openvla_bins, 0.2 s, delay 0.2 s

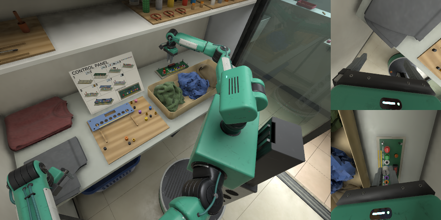R 35 -403 1299, -6 62 78, -69 -59 42, 19. L -424 326 641, -7 61 79, 40 -70 59, 110. Base. Camera 1752, 6 -62 -78

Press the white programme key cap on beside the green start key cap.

128 137 142 126 134 136 0 128 128 128 128 128 128 255 128 128 128
